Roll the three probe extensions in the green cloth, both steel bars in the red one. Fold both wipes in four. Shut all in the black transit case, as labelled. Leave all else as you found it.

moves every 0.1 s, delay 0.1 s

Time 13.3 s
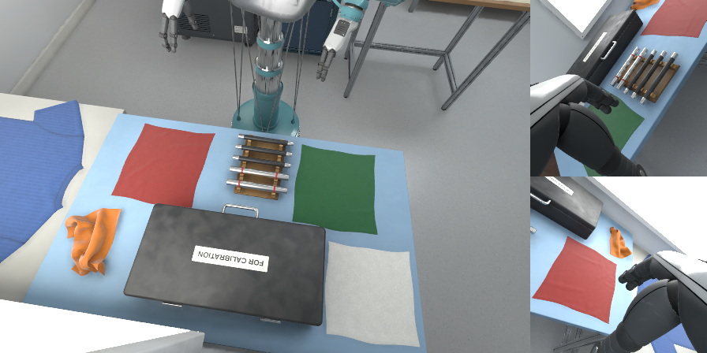C562 R439627431500600500454500411096t515488623i521606624m504606625e399589506 L549647429500600500546500589096t515512623i521394624m504394625e614620495

hold
B501502501
B505509505
B509517509
B513526514
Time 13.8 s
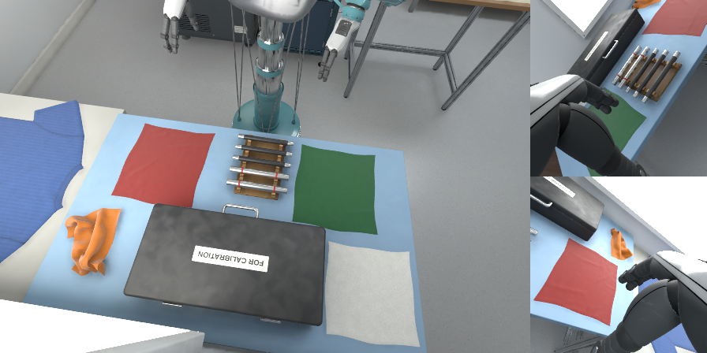C562 R442627428500600500455500411096t515488623i521606624m504606625e402589501 L553647427500600500545500589096t515512623i521394624m504394625e617620493

B517534518
B521541522
B524547525
B526552528
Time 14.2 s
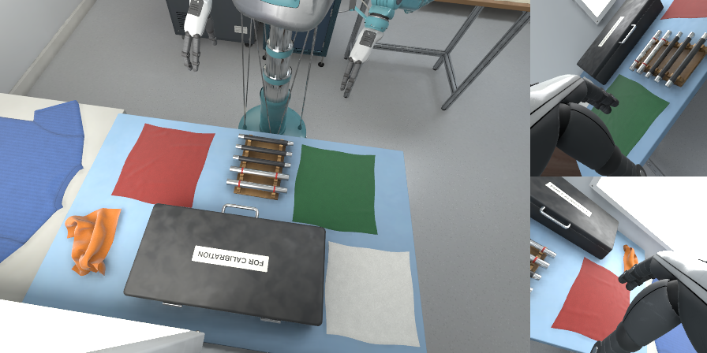C562 R462627407500600500461500408096t515488623i521606624m504606625e417589478 L572647414500600500539500592096t515512623i521394624m504394625e631620485

B528555530
B529558531
B530560532
B530560532
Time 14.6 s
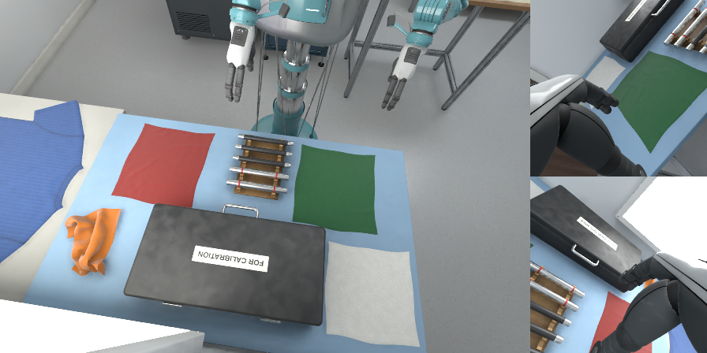C562 R492627380500600500470500404096t515488623i521606624m504606625e440589447 L601647397500600500530500596096t515512623i521394624m504394625e653620474

B529558531
B527555529
B526551528
B524547525
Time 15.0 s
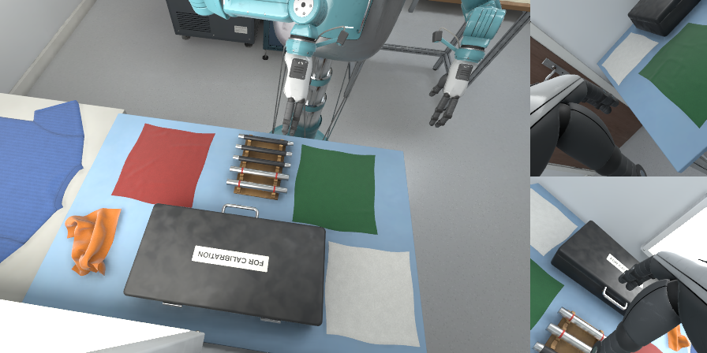C562 R524627357500600500479500402096t515488623i521606624m504606625e466589418 L631647384500600500521500598096t515512623i521394624m504394625e676620465

B521541522
B517534519
B513527515
B509518510
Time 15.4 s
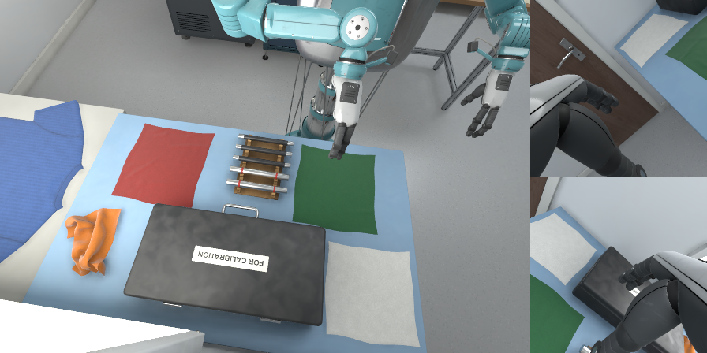C562 R546628344500600500485500401096t515488623i521606624m504606625e484589402 L651647378500600500515500599096t515512623i521394624m504394625e690620461

B505510505
hold
hold
hold
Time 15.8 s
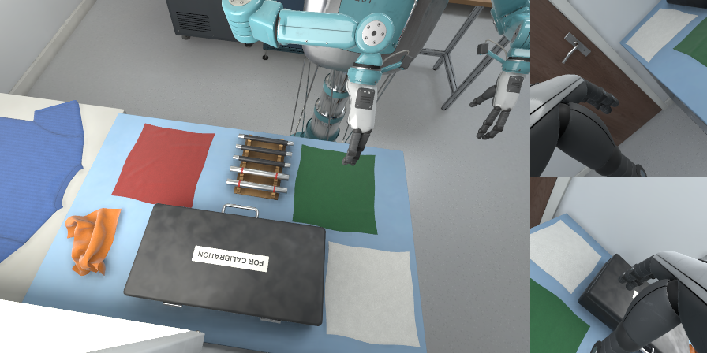C562 R549627342500600500486500401096t515488623i521606624m504606625e487589400 L654647377500600500514500599096t515512623i521394624m504394625e693620461

hold
hold
hold
hold
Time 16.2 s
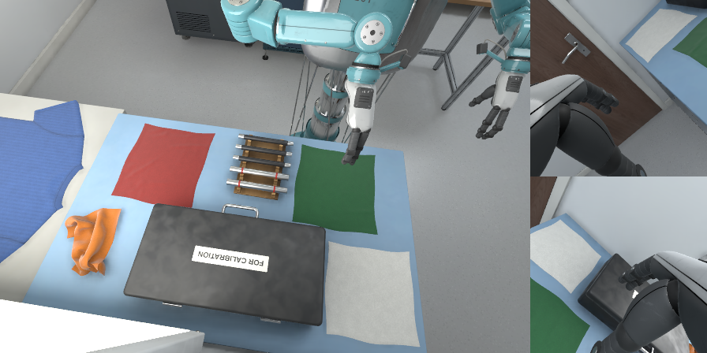C562 R549627342500600500486500401096t515488623i521606624m504606625e487589400 L654647377500600500514500599096t515512623i521394624m504394625e693620461

hold
R500504500e498498499 L500504500e500504500
R500511500e497499497 L500511500e499511500
R500519500e497504496 L500519500e499518500
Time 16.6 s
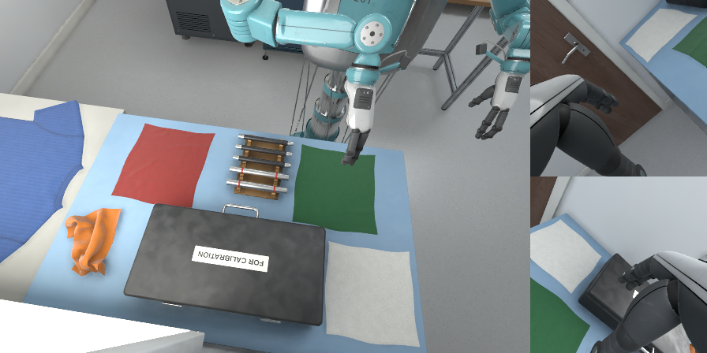C562 R549630342500600500486500401096t515488623i521606624m504606625e486589399 L654649377500600500514500599096t515512623i521394624m504394625e692622461

R500525499e497510496 L500525500e498522501
R500528499e497514496 L500527500e497524502
R500525500e498515497 L500525500e497523501
R500522500e498515497 L500523499e498522500
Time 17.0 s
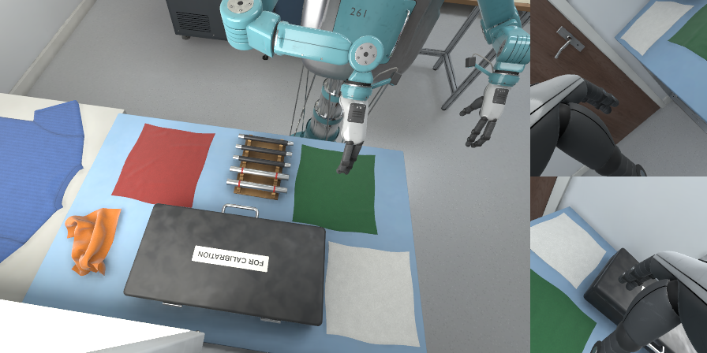C562 R549641342500600500486500401096t515488623i521606624m504606625e485595397 L654660377500600500514500599096t515512623i521394624m504394625e692632462

R500521500e498515496 L500522499e498522499
R500520500e498516496 L501522499501500500500e499522498
R500520500e498515496 L500523499502500500500e500521497
R500517500e498512496 L500520499e501519497
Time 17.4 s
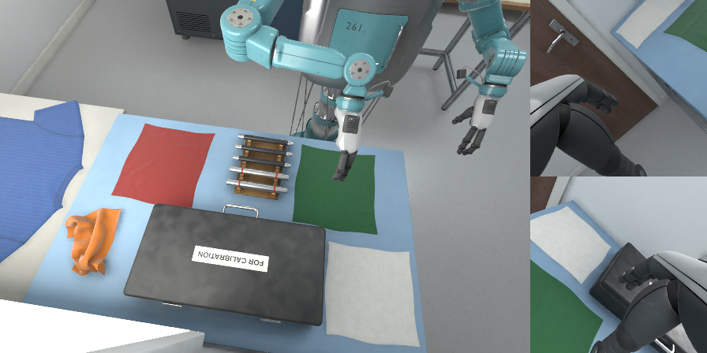C562 R549650342500600500486500401096t515488623i521606624m504606625e484601396 L654670376500600501514499599096t515512623i521394624m504394625e691642461

R500510501e498507496 L500513500e502515497
Re499501498 Le501507498
R500499500
hold
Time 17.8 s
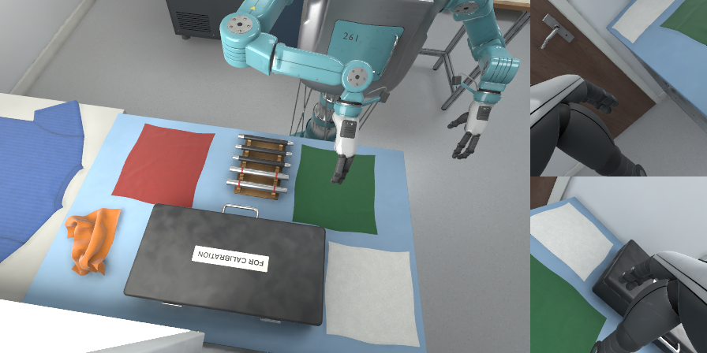C562 R549652342500600500486500401096t515488623i521606624m504606625e484603395 L654673376500600501514499599096t515512623i521394624m504394625e692646460

hold
hold
R496503502t500502500i500499500m500499500
R491504505t500507502i500495501m500497500
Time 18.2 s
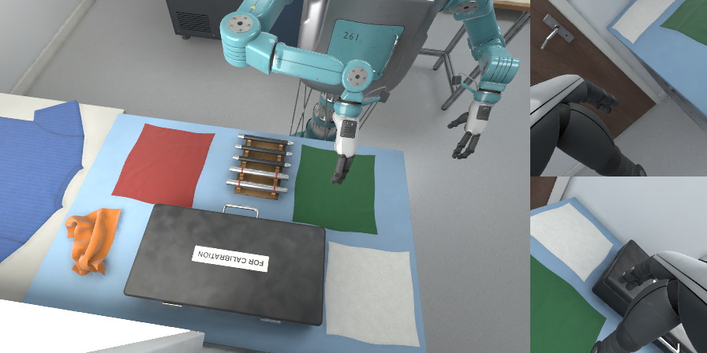C562 R548653342500600500486500401096t515489623i521605624m504606625e483603395 L654673376500600502514498599096t515512623i521394624m504394625e691646460

R485507507t500503501i500497501m500496500
R481509509t500505501i500495501m500498500
R477512512t500504500i500495500m500495500
R474513514t500504500i500495500m500495500
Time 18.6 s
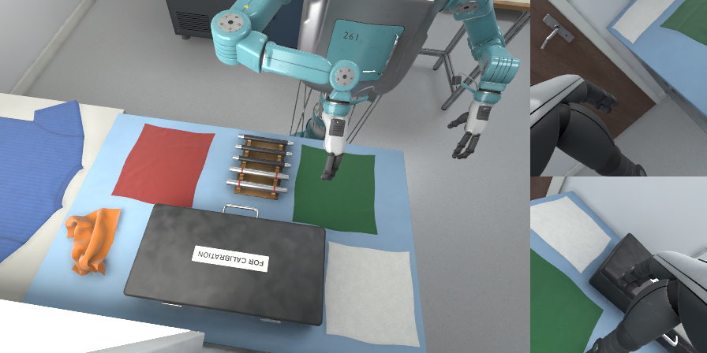C562 R541656346500600500486500401090t515495625i521598626m504602625e476604399 L654673376500600502514498599096t515512623i521394624m504394625e691646460

R473513514t500503500i500496500m500495500
R473513514t500504500i500495500m500493500
R473513514500501500500t500504500m500495500
R473513514t500506500i500494500m500493500
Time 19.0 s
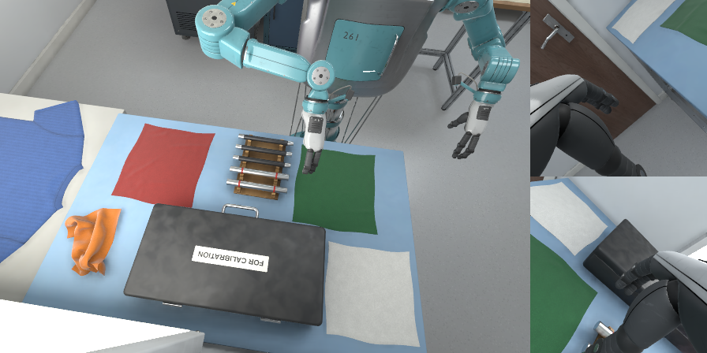C562 R529662353500600500486500401078t515500625i521592626m504594625e465607408 L654673376500600502514498599096t515512623i521394624m504394625e691646460

R473513514t500509500m500495500
R473513514t500505500i500494500m500493500
R473514514t500508500m500494500
R473513514t500505500i500494500m500493500
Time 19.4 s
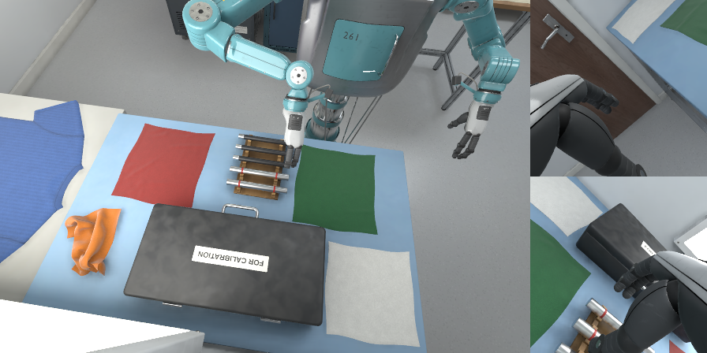C562 R517668359500600500485500401063t515508625i521586626m504586625e457608418 L654673376500600502514498599096t515512623i521394624m504394625e691646460

R473513514t500509500i500490500m500490500
R473513513t500510500i500494500m500493500
R473514514t500510500i500495500m500495500
R475516513500501500500t500509500i500495500m500495500
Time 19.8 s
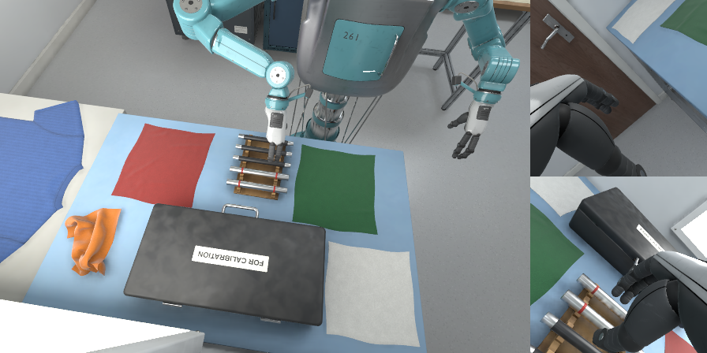C562 R506673365500600500485500401044t515519625i521578626m504577625e450609430 L654673376500600502514498599096t515512623i521394624m504394625e691646460

R478520511t500503500i500495500m500495500
R483525509t500503500i500494500m500495500
R490526505i500499500m500499500
R496524502t500508498i500495499m500498499
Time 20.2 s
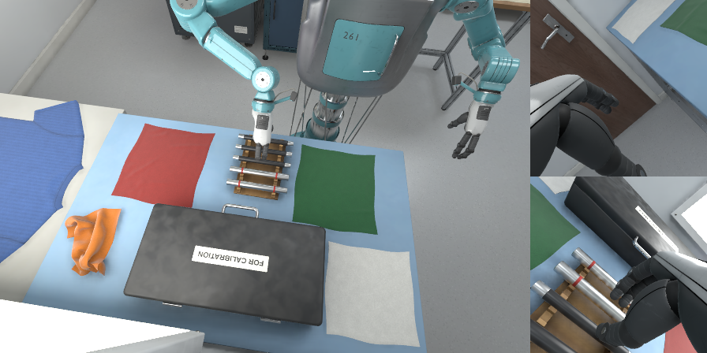C562 R498683369500600500484500401033t515524625i521572626m504572625e447611437 L654673376500600502514498599096t515512623i521394624m504394625e691646460

R500519500t500501500i500498500m500498500
R501514500t500503499i500497500
R500507500t500497500i500500501
Rm500499500
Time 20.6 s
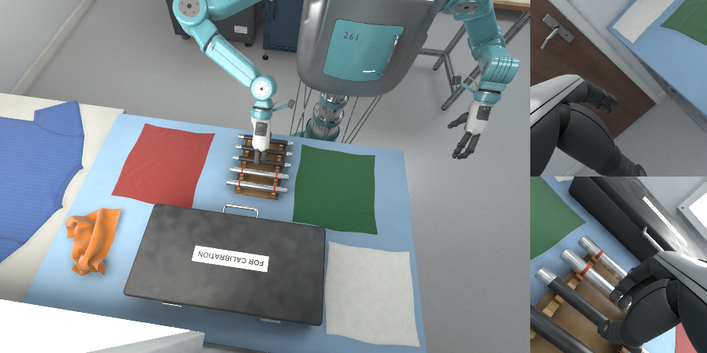C562 R498689369500600500484500401028t515527624i521569626m504570625e448614436 L654673376500600502514498599096t515512623i521394624m504394625e691646460

hold
R500500500i500500499
hold
R500502500
R500503500
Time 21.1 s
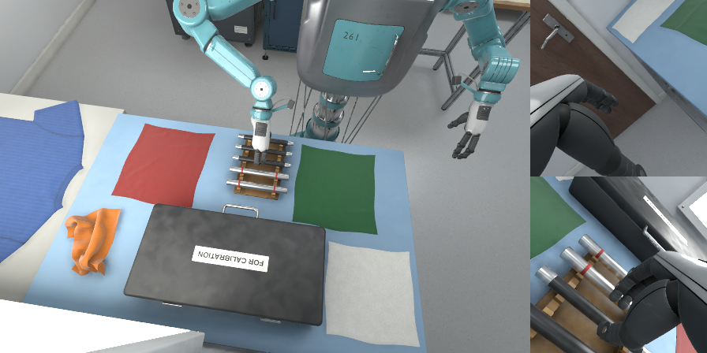C562 R498690369500600500484500401030t515525624i521569625m504570625e448614436 L654673376500600502514498599096t515512623i521394624m504394625e691646460

R500505500
R500507500
R500509500
R500510500
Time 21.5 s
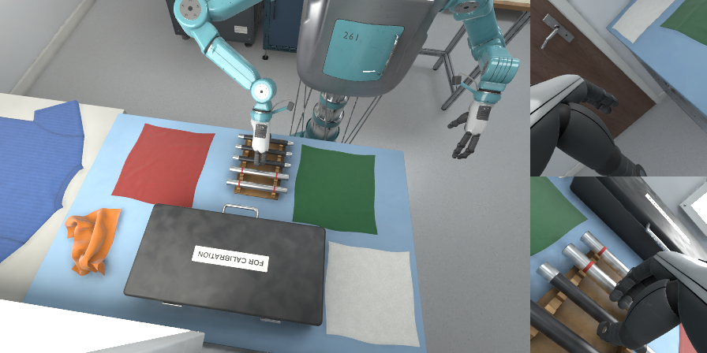C562 R498692369500600500484500401030t515525624i521569625m504570625e449615435 L654673376500600502514498599096t515512623i521394624m504394625e691646460

R500509500
R500508500
R500506500
R500504500
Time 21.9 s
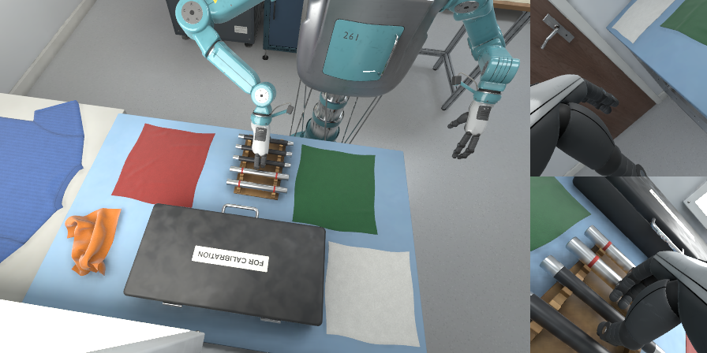C562 R498696369500600500484500401030t515525624i521569625m504570625e450617435 L654673376500600502514498599096t515512623i521394624m504394625e691646460

hold
R500501500
Rt500502500i500498500m500498500
Rt500507500i500493500m500492500
Rt500506500m500495500
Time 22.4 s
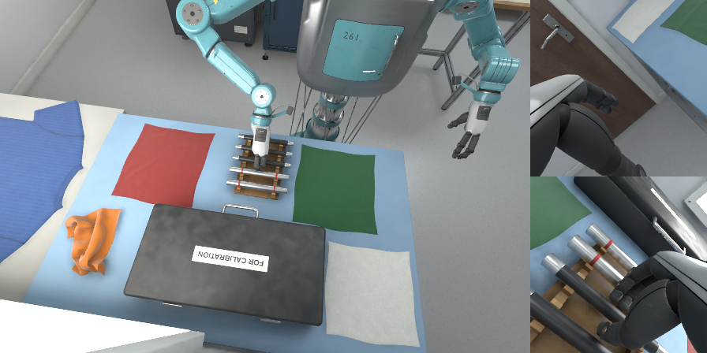C562 R498696369500600500484500401027t515526624i521568625m504568625e450617435 L654673376500600502514498599096t515512623i521394624m504394625e691646460

Rt500505499i500498499m500499499
Rt501510497i500495498m500498498
R500500500t501515495i500491497m500495498
Rt501513496i500491498
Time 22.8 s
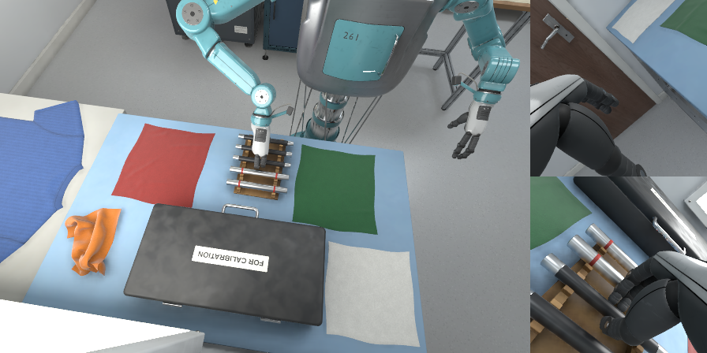C562 R498696369500600500484500401013t516535622i521563624m504564624e450617435 L654673376500600502514498599096t515512623i521394624m504394625e691646460

Rt501511497i499491498m500495499
Rt501512496i499490497
Rm500494499
Rt501513496i500489497
Rm500494498
hold
R500500500
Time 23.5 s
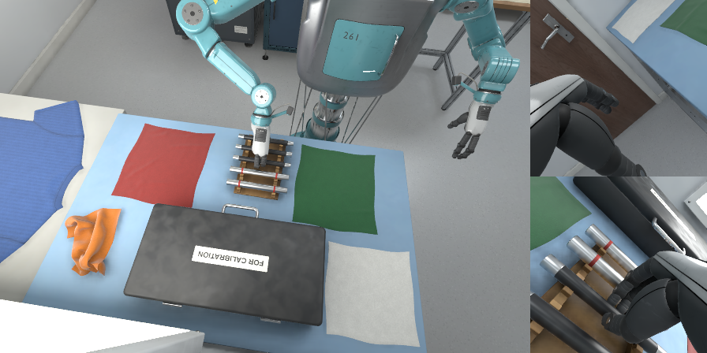C562 R498696369500600500484500401010t516536623i521561625m504562625e450617435 L654673376500600502514498599096t515512623i521394624m504394625e691646460

R500496500
R500491501t501515495i499489496m500493498
R501484500
R504479499e498489498
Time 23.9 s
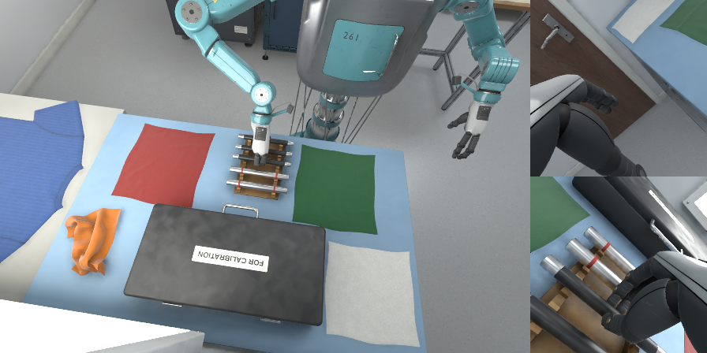C562 R498693369500600500484500401010t516536623i521561625m504561625e449615435 L654673376500600502514498599096t515512623i521394624m504394625e691646460

R514482497
R524488495
R530495494
R531499493
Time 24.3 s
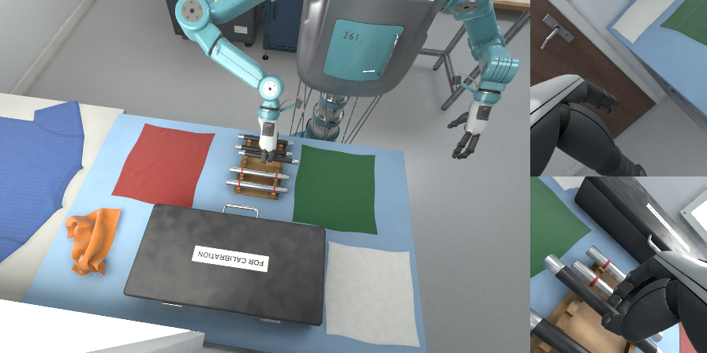C562 R507687367500600500485500401010t516536623i520561625m504561625e452615429 L654673376500600502514498599096t515512623i521394624m504394625e691646460

R531501493
R532501493
R532501494
R531501494
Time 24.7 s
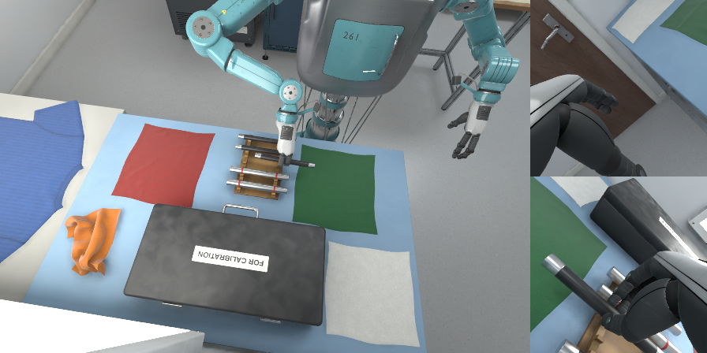C562 R521688364500600500484500401010t516536623i520561625m504561625e460620419 L654673376500600502514498599096t515512623i521394624m504394625e691646460

R531501493
R532501493
R532501493
R531501493
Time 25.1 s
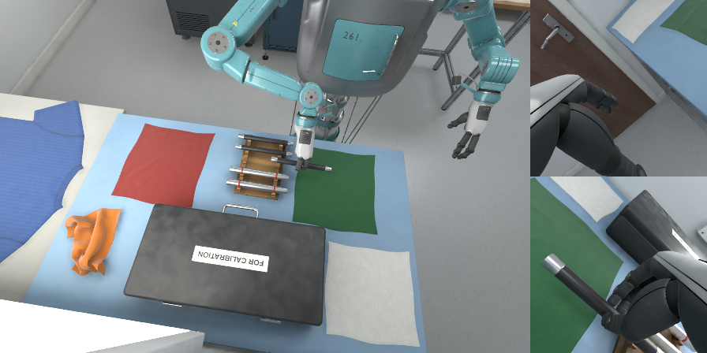C562 R534688361500600500484500401010t516536623i520561625m504561625e470624410 L654673376500600502514498599096t515512623i521394624m504394625e691646460

R531501494
R531501494t501516494i500488496m501493497
R531501493
R531501493
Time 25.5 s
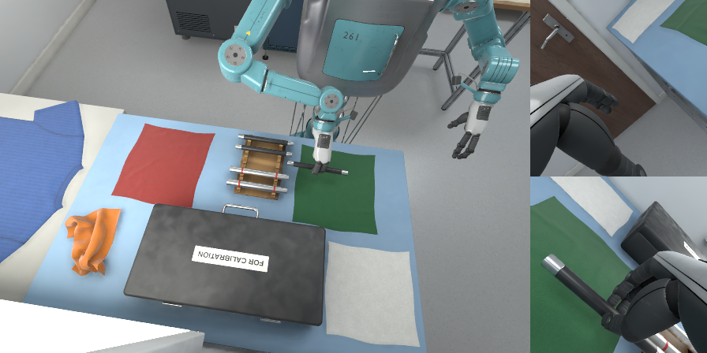C562 R548689358500600500484500401010t516536623i521560625m504561625e482627403 L654673376500600502514498599096t515512623i521394624m504394625e691646460

R531501494
R531502494
R527509494
R521517495
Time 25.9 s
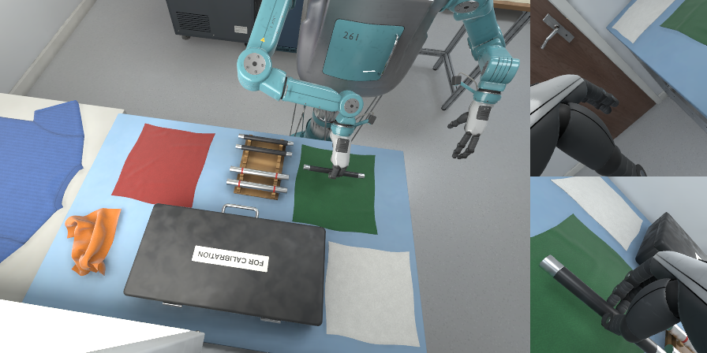C562 R560690355500600500484500401010t516536623i521560625m504561625e494629398 L654673376500600502514498599096t515512623i521394624m504394625e691645460

R512522498
R505522500
R500518500
R500512500
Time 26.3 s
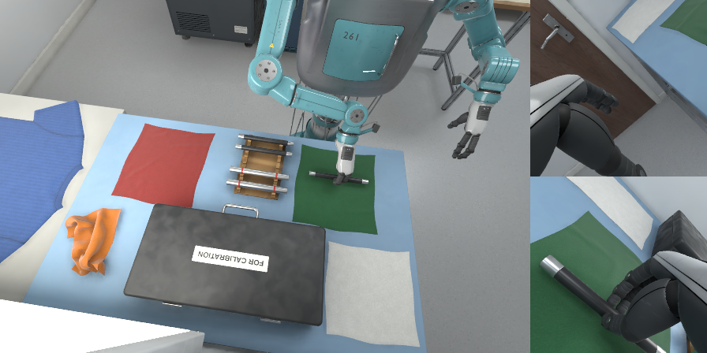C562 R564699354500600500484500401010t516536623i521560625m504561625e499633399 L654673376500600502514498599096t515512623i521394624m504394625e691646460

R500507500
hold
hold
hold
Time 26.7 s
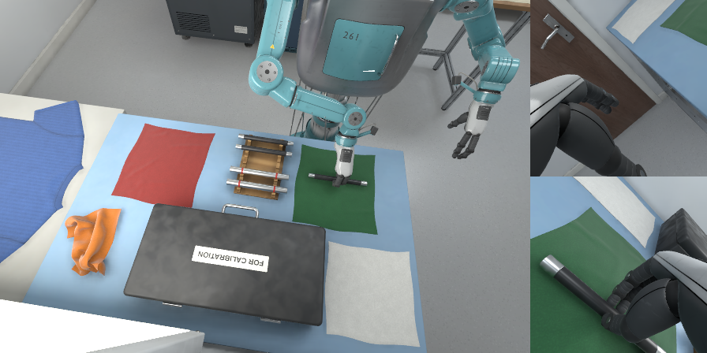C562 R564701354500600500484500401010t516536623i521560625m504561625e499634399 L654673376500600502514498599096t515512623i521394624m504394625e691645460

R500502500t501512496i499492498m500494498
Rt500504499i500497499m500498499
Rt500499500i500501500m500501500
Rt500499500
Rt500499500i500502500m500502500
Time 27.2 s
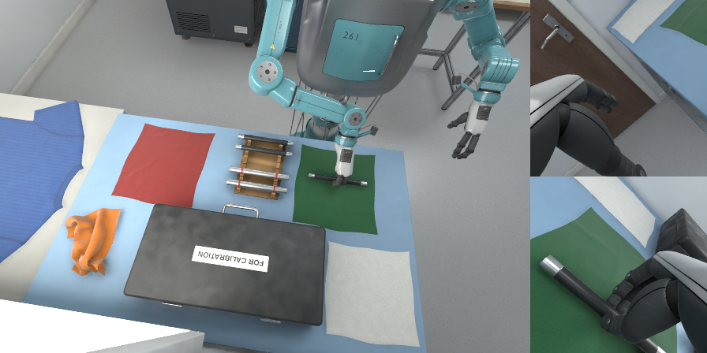C562 R564701354500600499484500401013t515534624i521561625m504562625e499634399 L654673376500600502514498599096t515512623i521394624m504394625e691646460

Rt500498500i500502500m500503500
Rt500494500i500506500m500506500
Rt500493500i500507500
Ri500504500
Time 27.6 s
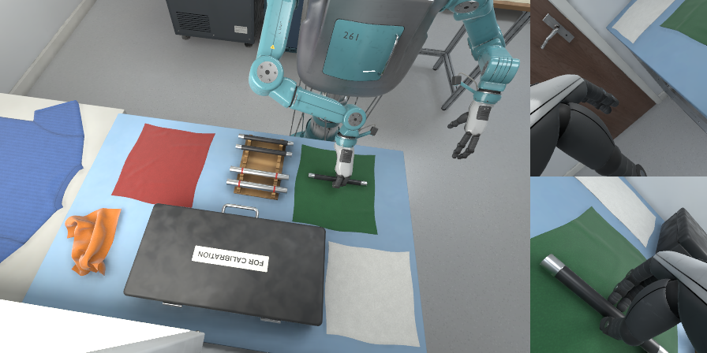C562 R564701354500600500484500401024t515528624i521567625m504567625e499634399 L654673376500600502514498599096t515512623i521394624m504394625e691646460

hold
Rt500499501
hold
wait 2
R500495500
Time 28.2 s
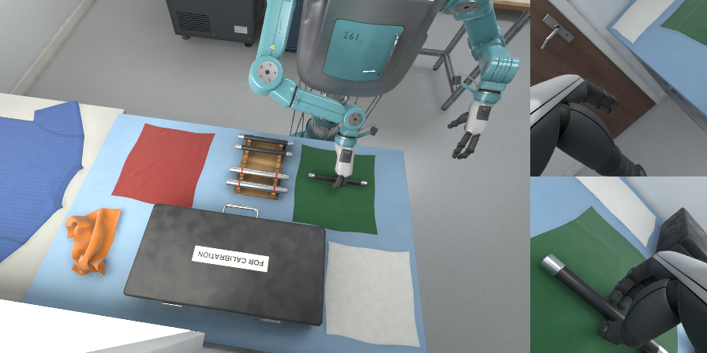C562 R564701354500600500484500401028t515525625i521568625m504568625e499634399 L654673376500600502514498599096t515512623i521394624m504394625e691646460

R500488500
R500481500
R498476501
R490475504501500500500
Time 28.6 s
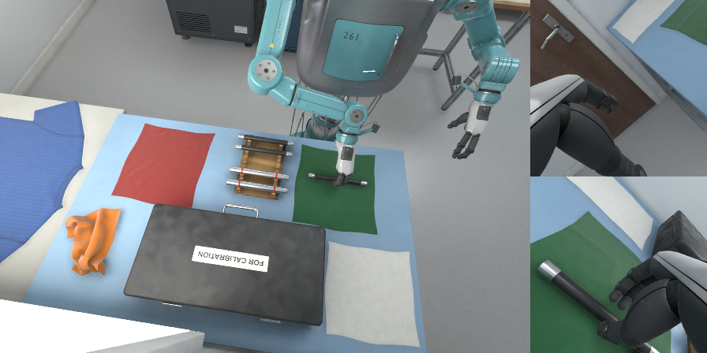C562 R564695354500600500484500401028t515526625i521568625m504568625e497631398 L654673376500600502514498599096t515512623i521394624m504394625e691646460

R480478508
R473486511502500500500
R468494512
R466498513
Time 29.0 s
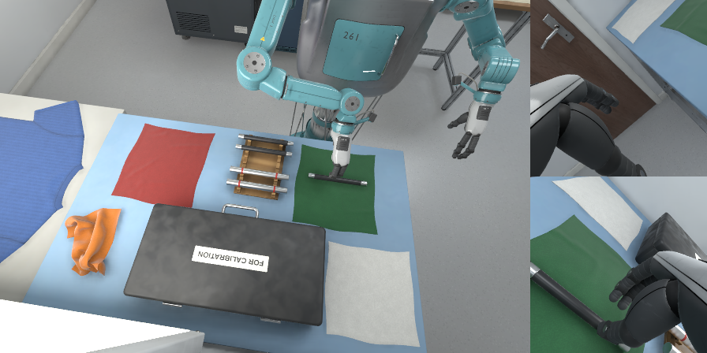C562 R554687358500600501484501401028t515526625i521568625m504568625e486626400 L654673376500600502514498599096t515512623i521394624m504394625e691646460

R466499513502500500500
R466500513
R466500513502500500500t500499500m500501500
R466499514
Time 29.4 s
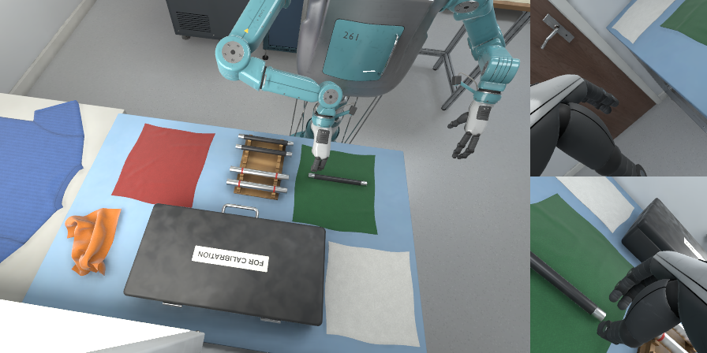C562 R540687364501600503484503401028t515526625i521568625m504568625e472623408 L654673376500600502514498599096t515512623i521394624m504394625e691646460

R466498513501500500500
R466499513502500500500
R466499513
R466499513502500500500
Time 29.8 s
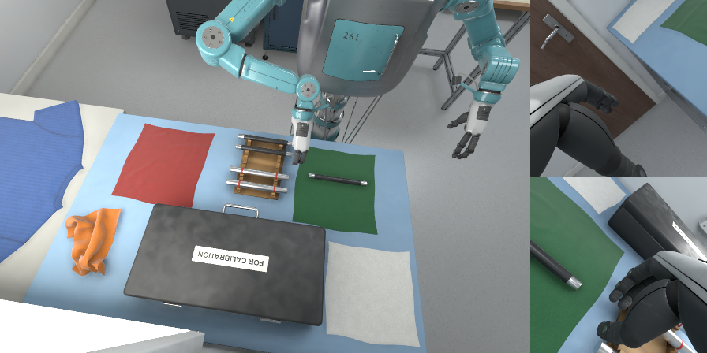C562 R525686370501600505485505401029t515525625i521568625m504569625e460619419 L654673376500600502514498599096t515512623i521394624m504394625e691646460

R466499513i500501500
R466499513501500500500
R466500513501500500500
R467503513502500500500
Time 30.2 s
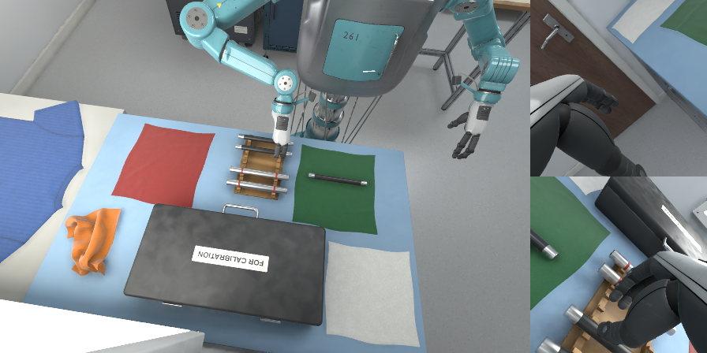C562 R511686376501600507485507401029t515525625i521569625m504569625e450614432 L654673376500600502514498599096t515512623i521394624m504394625e691646460

R470508512
R481517508
R492523503
R498521500
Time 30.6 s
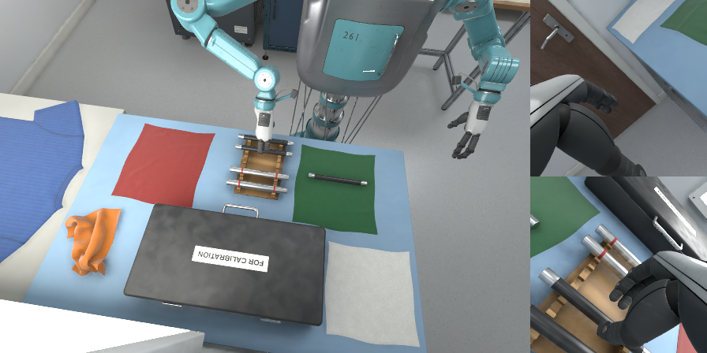C562 R500691380501600508485508402030t515525625i521569625m504569625e447614439 L654673377500600502514498599096t515512623i521394624m504394625e691646460

R499515500
R500508500
hold
hold
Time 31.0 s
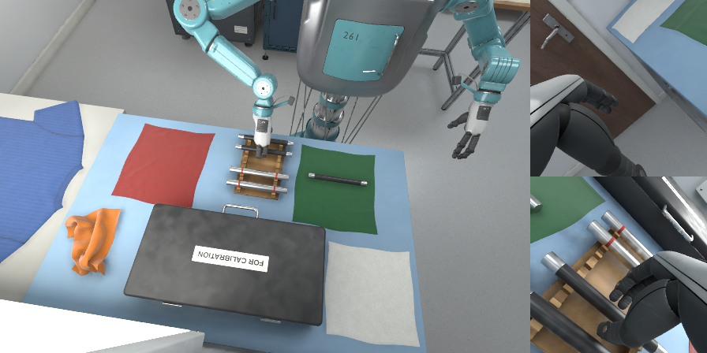C562 R500697380501600508485508402030t515525625i521569625m504569625e448616438 L654673376500600502514498599096t515512623i521394624m504394625e691646460

hold
Rt500506500i500495500m500494500
Ri500490500m500489500
Rt500506500i500490500m500495500
Rt500505500i500498500m500500499
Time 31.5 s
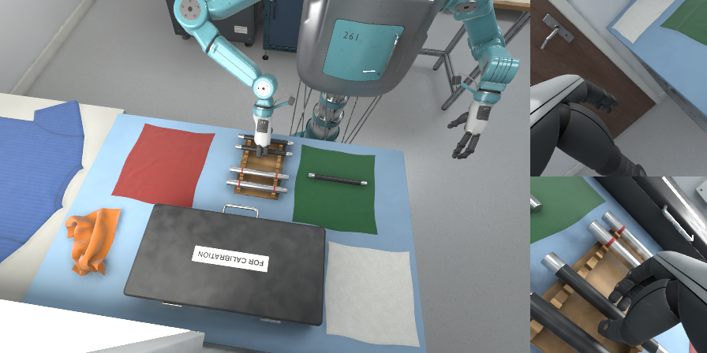C562 R500696380501600508485508402019t515530625i521563626m504563626e448616438 L654673376500600502514498599096t515512623i521394624m504394625e691646460

Ri500499500m500498499 L500500500
Rt500504498i500496498m500496499
Rt501510496i499490497m500493498
Rt502517493i499486495m500491497
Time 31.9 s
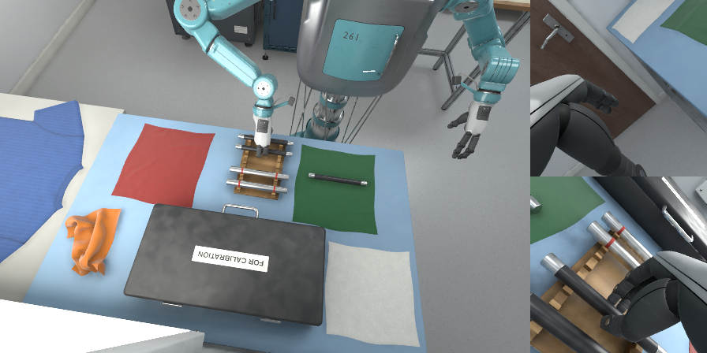C562 R500696380501600508485508402013t515534624i521562625m504562625e448616438 L654673376500600502514498599096t515512623i521394624m504394625e691646460

hold
hold
R500496501
R500490501
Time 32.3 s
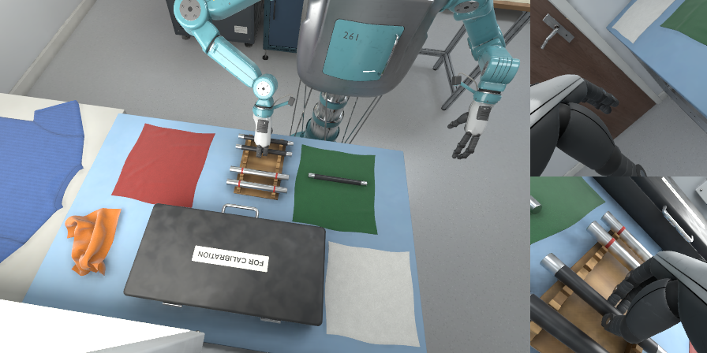C562 R500696380501600508485508402011t515535623i521561625m504562626e448615438 L654673376500600502514498599096t515512623i521394624m504394625e691646460

R501483501
R504479499
R514482497
R524488494
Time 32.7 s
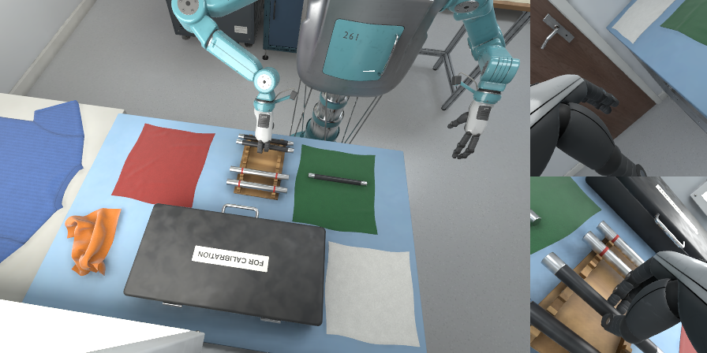C562 R503688380501600508485508402011t515535623i521561625m504561625e448613438 L654673376500600502514498599096t515512623i521394624m504394625e691646460

R529495492499500500500
R531499492e516510473
R532501493499500500500e518510472
R531501493498500500500e520511473
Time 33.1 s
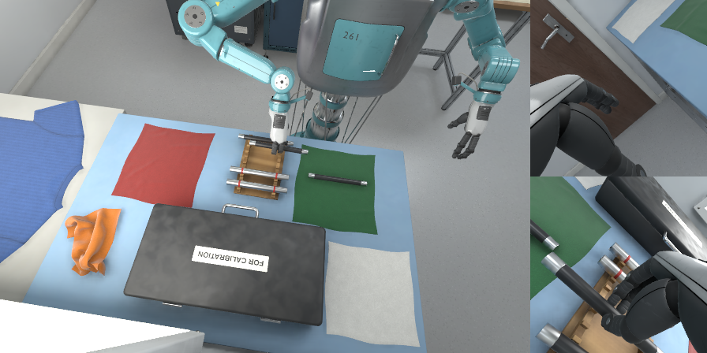C562 R516687376501600507485507401011t515535623i521561625m504561625e454617426 L654673376500600502514498599096t515512623i521394624m504394625e691645460

R531502493
R531501492499500500500t501515495m501493497
R532501492499500500500
R531501493499500500500
